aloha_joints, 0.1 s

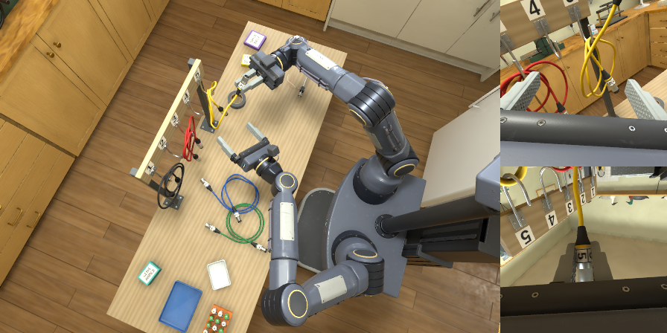R joints -31 41 -69 82 -62 -98 73, 604 -149 434, 47 87 14, -88 47 4, 17. L joints 20 45 65 110 26 -43 80, 582 -35 343, 88 -48 -7, -46 -79 -40, 110. Torso joints 478. Base. Camera 403 282 1222, 11 -26 -96, -93 -37 -1
[0.341, 0.781, 1.143, 1.921, 0.462, -0.747, 1.396, 1.00, -0.542, 0.722, -1.199, 1.433, -1.085, -1.702, 1.279, 0.16, 0.478, 0.000, 0.000, 0.000]

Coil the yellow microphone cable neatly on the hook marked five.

[0.330, 0.796, 1.134, 1.904, 0.450, -0.746, 1.388, 1.00, -0.542, 0.722, -1.200, 1.432, -1.085, -1.702, 1.280, 0.01, 0.478, 0.000, 0.000, 0.000]
